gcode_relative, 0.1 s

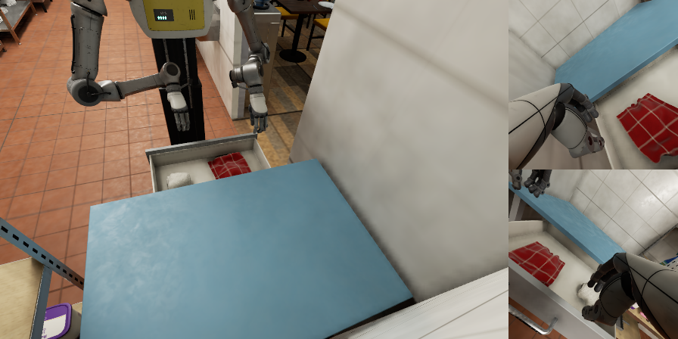R 272 -45 907, 19 -4 -98, 98 3 18, 35, tips 14 25 135, 25 77 136, 7 76 136, -12 77 131. L 404 251 943, -2 0 -100, -100 0 2, 36, tips 14 -25 134, 25 -77 135, 7 -77 135, -12 -78 131. Base. Camera 1196 -134 1642, -59 31 -75, 36 93 10

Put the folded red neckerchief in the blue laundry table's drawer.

T1 G91 G1 X15.6 Y12.8 Z-1.5 A0.2 B2.6 C2.4 S39.6
T2 G91 G1 X-3.2 Y-6.7 Z-7.5 A-0.1 B1.0 C-2.7 S39.0
